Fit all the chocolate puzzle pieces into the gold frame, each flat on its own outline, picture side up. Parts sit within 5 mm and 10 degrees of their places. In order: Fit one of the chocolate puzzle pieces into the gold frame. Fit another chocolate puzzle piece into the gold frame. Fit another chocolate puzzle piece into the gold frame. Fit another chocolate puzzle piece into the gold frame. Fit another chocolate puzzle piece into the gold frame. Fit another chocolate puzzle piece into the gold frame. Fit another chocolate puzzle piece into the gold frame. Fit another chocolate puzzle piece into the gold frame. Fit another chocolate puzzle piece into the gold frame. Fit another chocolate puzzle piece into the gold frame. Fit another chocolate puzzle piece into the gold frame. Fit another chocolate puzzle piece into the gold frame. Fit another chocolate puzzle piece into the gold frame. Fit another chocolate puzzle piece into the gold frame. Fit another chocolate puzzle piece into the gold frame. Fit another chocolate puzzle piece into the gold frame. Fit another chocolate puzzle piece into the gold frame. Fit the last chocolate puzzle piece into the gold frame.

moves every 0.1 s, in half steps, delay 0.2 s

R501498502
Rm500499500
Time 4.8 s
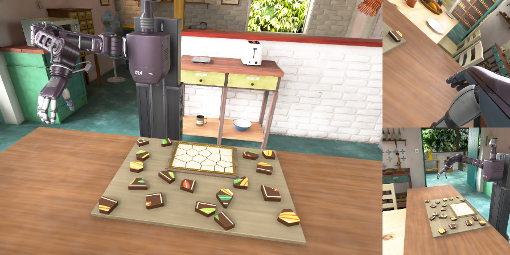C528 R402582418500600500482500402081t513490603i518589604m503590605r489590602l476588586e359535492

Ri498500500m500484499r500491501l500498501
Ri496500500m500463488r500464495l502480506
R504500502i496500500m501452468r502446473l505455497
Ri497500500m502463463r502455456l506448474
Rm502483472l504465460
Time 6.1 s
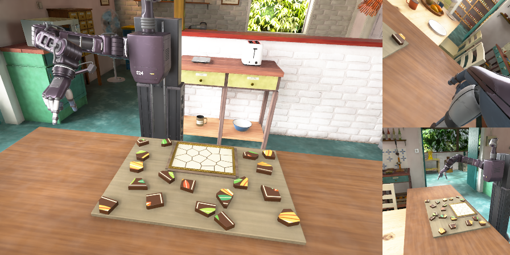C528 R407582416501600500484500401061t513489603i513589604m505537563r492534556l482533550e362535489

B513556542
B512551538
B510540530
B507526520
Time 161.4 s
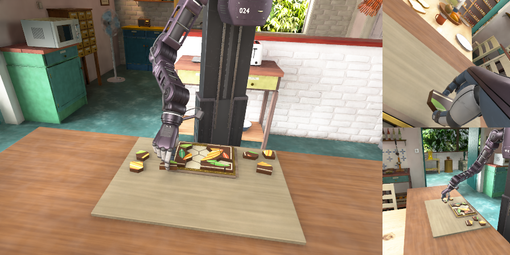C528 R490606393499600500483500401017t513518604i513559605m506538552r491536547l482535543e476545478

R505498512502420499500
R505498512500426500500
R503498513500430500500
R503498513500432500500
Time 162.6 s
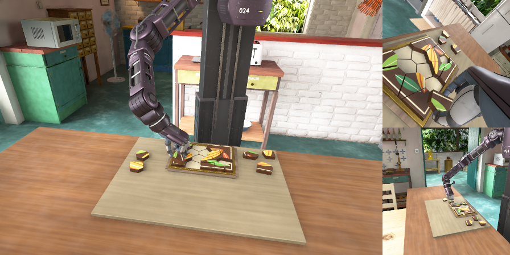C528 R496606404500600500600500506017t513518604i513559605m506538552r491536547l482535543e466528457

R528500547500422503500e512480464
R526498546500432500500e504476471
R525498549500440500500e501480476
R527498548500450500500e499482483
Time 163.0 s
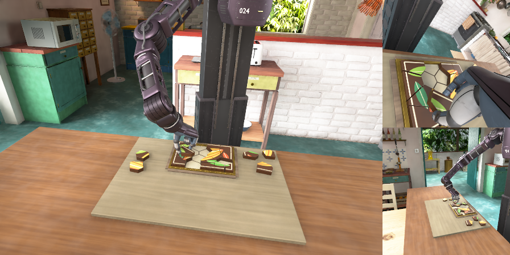C528 R501606413500600500581500559017t513518604i513559605m506538552r491536547l482535543e470526450

R526500546500458500500e498486486
R526500544501466502500e501488489
R525500542501470502500e499492493
R525500539500476500500
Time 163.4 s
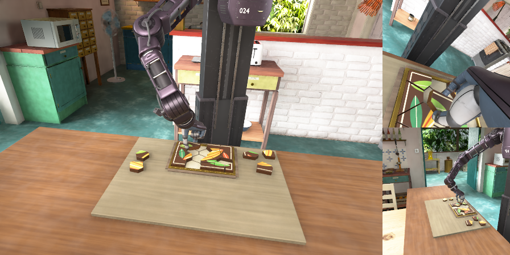C528 R506606422500600500557500582017t513518604i513559605m506538552r491536547l482535543e470522446

R522502536500482500500
R518508532502488499500
R515512527502490499500
R514514523500492500500
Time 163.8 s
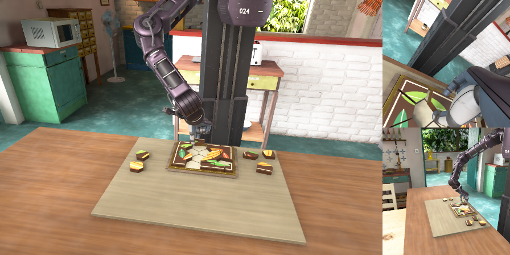C528 R510607429500600500543500590017t513518604i513559605m506538552r491536547l482535543e470522445

R511514517500494500500
R507512512
R505508506
R504504505
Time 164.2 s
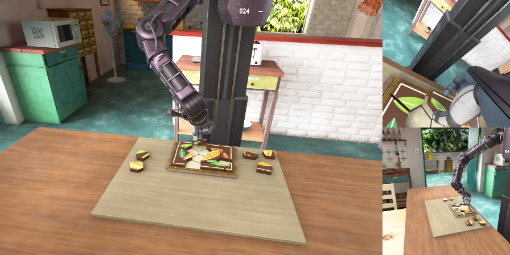C528 R512610433500600500539500592017t513518604i513559605m506538552r491536547l482535543e471524446

hold
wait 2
R502502499498498501500
R502504499
R502510499500498500500
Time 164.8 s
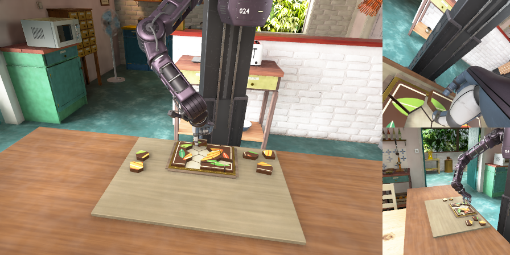C528 R513611434500600500539499592017t513518604i513559605m506538552r491536547l482535543e472524446

R501514502
R501514502
R501514502
R501510502
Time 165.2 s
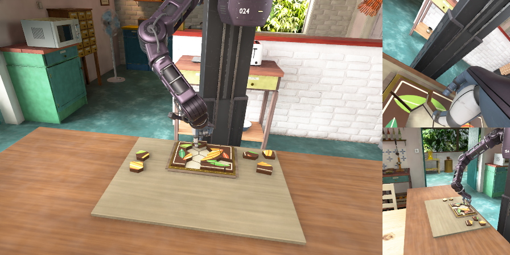C528 R513613433500600500538500593017t513518604i513559605m506538552r491536547l482535543e473526446

R503506503
R503502503
R503502503t501509498i501491498
R501502502t500503499i500497499
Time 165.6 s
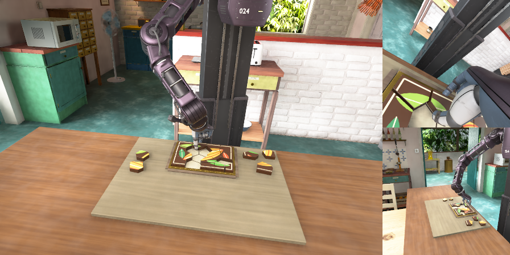C528 R513615433500600500538500593017t513518604i513559605m506538552r491536547l482535543e474527446

Rt500499500i500501500
Rt500497500i500504500
Rt500496500i500505500
hold
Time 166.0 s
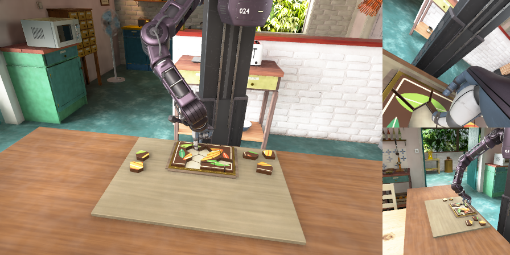C528 R513615433500600500538500593020t513516604i513559605m506538552r491536547l482535543e474527446

Rt500499500
Ri500502500m500499503r500499502l500500501
Rm500499506r500499503l500499503
Rm500498506r501497504l501498504
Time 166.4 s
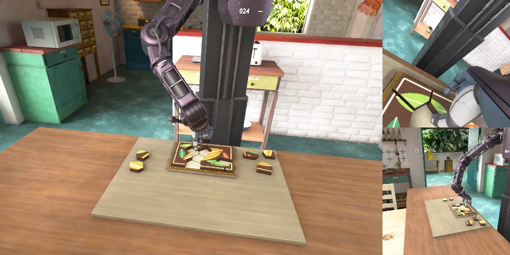C528 R513615434500600500538500593025t512514604i513564605m506538553r491536547l482535543e474527446

Rm500499506r500499505l501498504
Rm500500504l500500502
Rm500501503r500500502l500500501
Rr500500502l500500501
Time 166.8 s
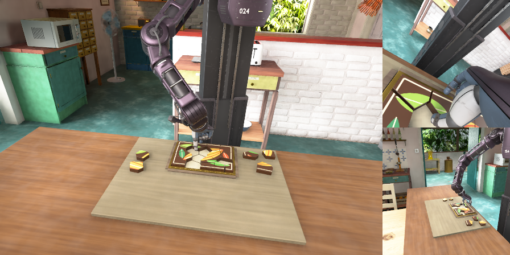C528 R513615434500600500538500593024t513514604i513565605m506536560r492533552l482533547e474527446

hold
R501498504r500500502l500500501
Rl500500501
R501498504l500500501
Rl501500501
Rl501500501
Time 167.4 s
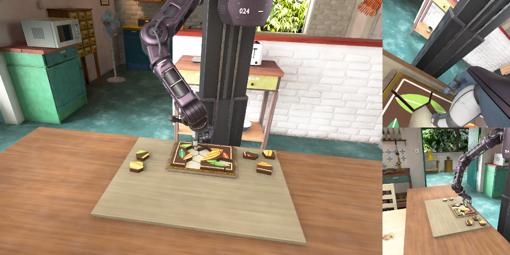C528 R513615434500600500538500593024t513514604i513565605m506537562r492533555l482533549e474527447

R501500502
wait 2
R502494499
R503490497
R503482497
R507474499t500499500i500501500
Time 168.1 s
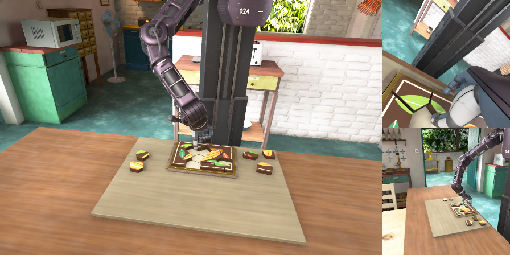C528 R513615434500600500538500593024t513514604i513565605m506537562r492533555l482533550e474527447

R520468499
R539468494
R565474488e528496474
R587482482e552498459
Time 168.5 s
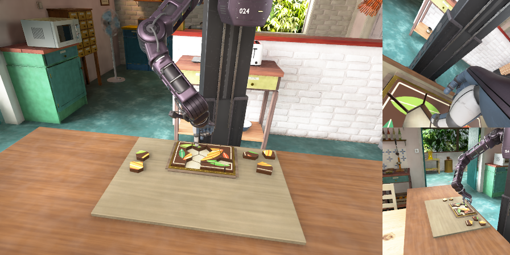C528 R514610433500600500538500593025t512513604i513565605m506537562r492533555l482533550e472525446

R609492477e575506456
R619502474e593518462
R623510476500498500500e605526470
R616514477e607524479
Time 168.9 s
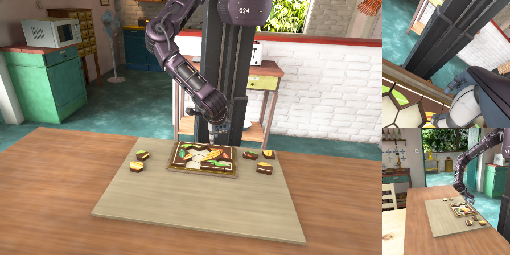C528 R529607430500600500538500593025t512513604i513565605m506537562r492533555l482533550e481525439

R604516481
R584516485
R558512491
R536508493
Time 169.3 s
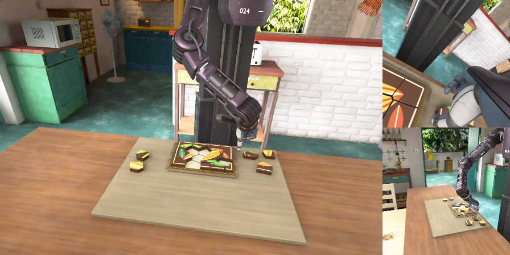C528 R552609425500600501537499593025t512513604i513565605m506537562r492533555l482533550e502529435

R517504499
hold
hold
hold
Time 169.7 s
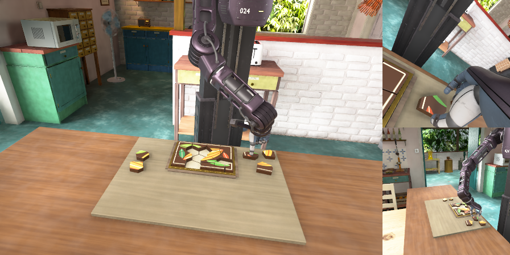C528 R560611423500600501537499593025t512513604i513565605m506537562r492533555l482533550e512531435

hold
R500508500
R500516500
R501520502
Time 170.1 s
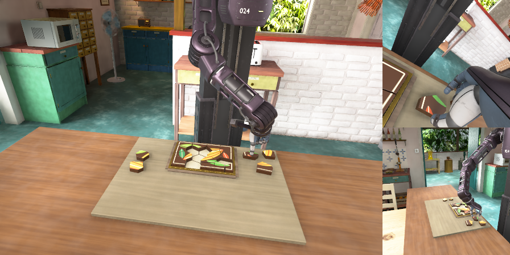C528 R560611423500600500537500593025t512513604i513565605m506537562r492533555l482533550e512531435

R503520503t500506500i500494500
R503514503t500503500i500498500
R501508502t500507499i500494499m500500499r500501499l500500499
R503504500t500504500i500496500m500500501r500501500l500500501
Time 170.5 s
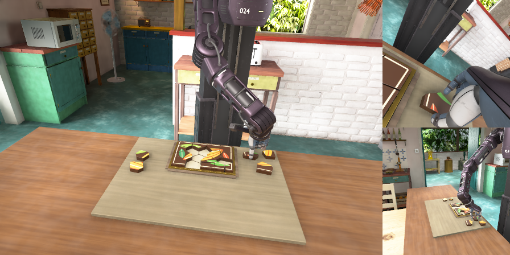C528 R560615423500600501537499593022t513515604i513563605m506537562r492533555l482533550e515532436

Rt500504500
Rt500501500i500499500m500500501r500500501
Rt501506499i501494499m500500498r500500498l500500498
hold
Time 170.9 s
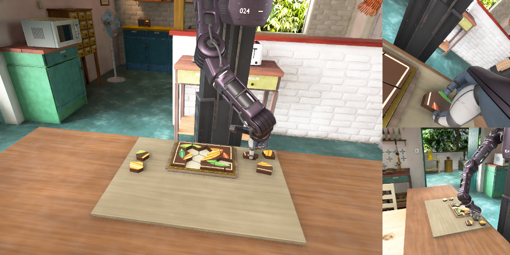C528 R560616423500600500537500593017t513519604i513560605m506537561r492534554l482533549e517533437

Rt501508499i501493499m500500497l501500498
Rt500507499m500500497r500500498l501500498
Ri500493499r500500498
Rm500500497r500500498l500500498
R501496502
R501492502m500500497r500500498l500500498
R501484502
R501476502
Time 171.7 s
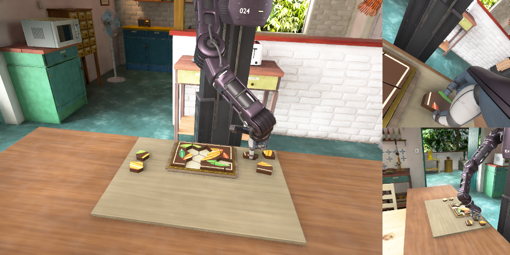C528 R560616423500600500537500593017t513519604i512560605m506537557r492534551l482533546e517533436

R500468500500504500500m500500499r500501498l500501499
R498464501500508500500
R496468501500518500500
R494474499500526500500e456486495
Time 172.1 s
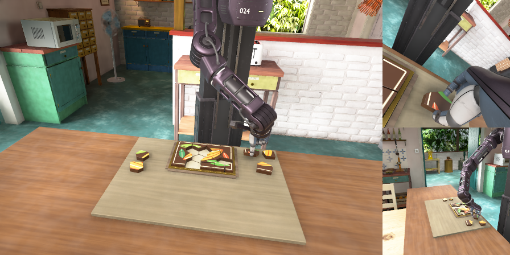C528 R560612423500600500538500593017t513519604i512560605m506537555r492534550l482533545e513531435

R492484496500536500500
R488492495500546500500
R485498494500558500500
R481498493500568500500
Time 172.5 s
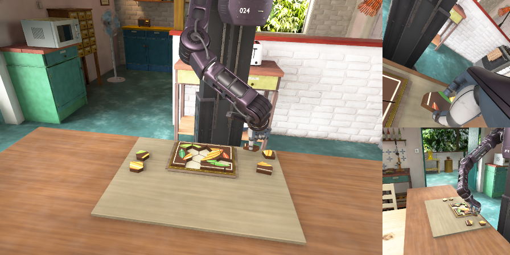C528 R559606422500600500552500585017t513519604i512560605m506537554r492535548l482534544e504529434

R478500492500576500500
R477500491500586500500e423496530
R475500489500592500500e426490530
R474500488500600500500e430492535
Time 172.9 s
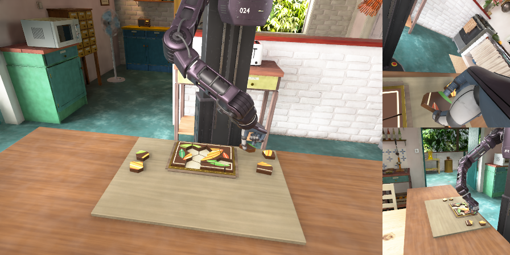C528 R555606421500600500584500554017t513519604i512560605m506537554r492535548l482534544e491529439

R474500490502602499500e439518564
R474498490500606497500e451546595
R471498487500608500500e472564614
R469500484498612501500
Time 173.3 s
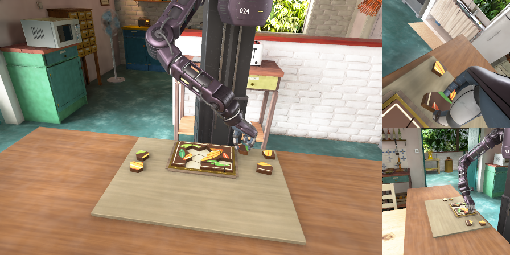C528 R550606418500600500600500491017t512519604i512560605m506537554r492535548l482534544e477529447

R470500483498610501500
R470502483498606501500
R470502486500602503500
R471502487500596503500
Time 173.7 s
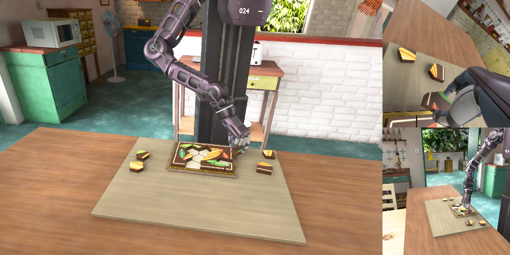C528 R544606415501600500569500427017t512519604i512560605m506537554r492535548l482534544e475542468

R474504490501588502500
R478508492501580502500
R482512494501568502500
R485514494501558502500e560516513
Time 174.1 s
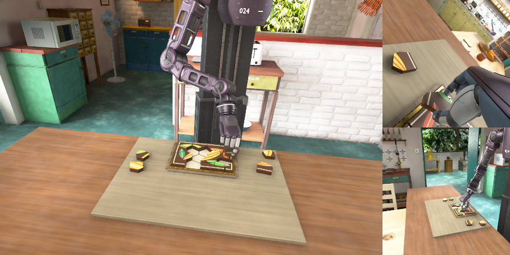C528 R538606412501600500511499401017t512519604i512560605m506537554r492535548l482534544e488552484

R489516496503548503500
R492516496501538502500e536506496
R496514498501526502500e520504493
R497510500501516502500e511502494
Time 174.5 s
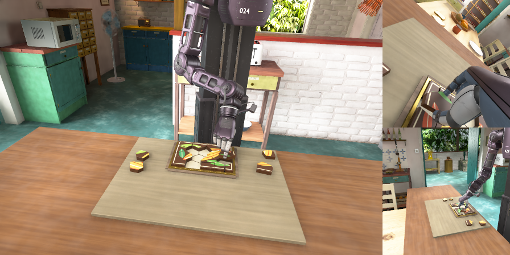C528 R534608411501600500470500405017t512519604i512560605m506537554r492535548l482534544e500556487

R500504500501508502500t499507499i502492499r499501500l500501499e507500496
R501502502
hold
hold
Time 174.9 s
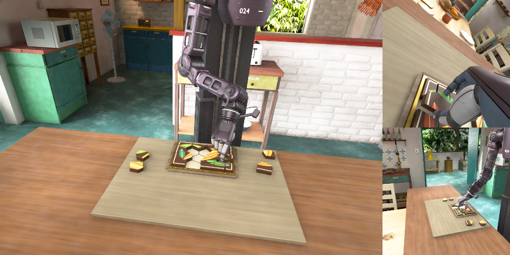C528 R533610410500600500458500409017t512519604i512560605m506537554r492535548l482534544e503556486

hold
R503500500500506500500
R503500500500512500500t502508498i500493498
R503502500
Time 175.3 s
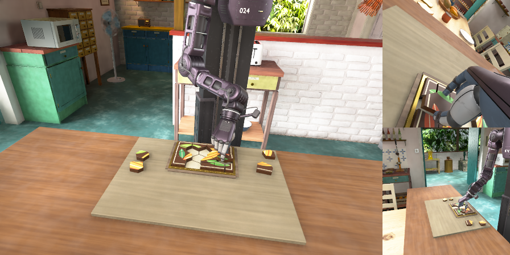C528 R533610411500600501457500409017t511519605i514559606m506537554r491536548l482535544e503556486

R503506500
R500508500498502501500
R500508500
R501510502
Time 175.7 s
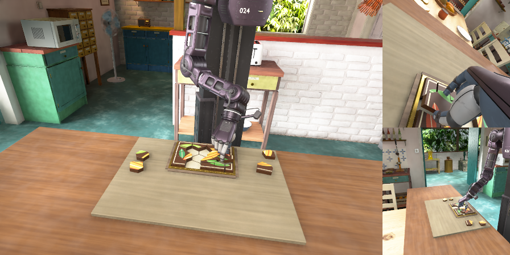C528 R534611411500600501453501412017t512519604i513560605m506537554r491536548l482535544e505556486

R500510503t501505499i501495499
R500508503t500502500i500498500
Rt500499500i500501500
Rt500497500i500503500
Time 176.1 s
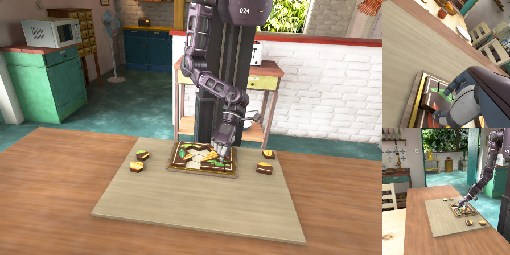C528 R533613411500600500452500412017t512519604i513560605m506537554r491536548l482535544e506556486

Rt500497500i500503500
hold
Ri500502500
hold
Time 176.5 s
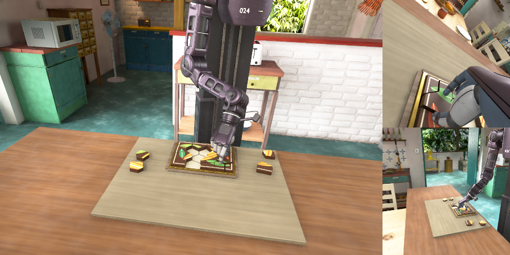C528 R533613411500600500452500412020t512516604i513562605m506537554r491536548l482535544e506556486

Rt500499500
Ri500501500
Ri500501500
Rt500499500
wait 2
R502498499
R503494500
R504486499m500500501r500500501l500500501
R507480499500500497500t500494500i500506500m500499504r500499504l500500502
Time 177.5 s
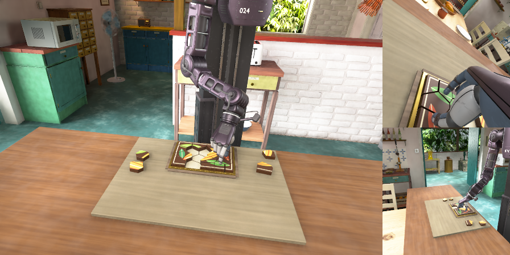C528 R533613411500600500452500412023t512515604i513564605m506537554r491536548l482535544e506556486

R519474497499498496500t501492500i500507500m500500505r500499503l500498504
R537474495496498493500m500500505r500500503l500499503
R562482493494498489500i500503500m499500504r500500502
R580492490492498484500l500500501
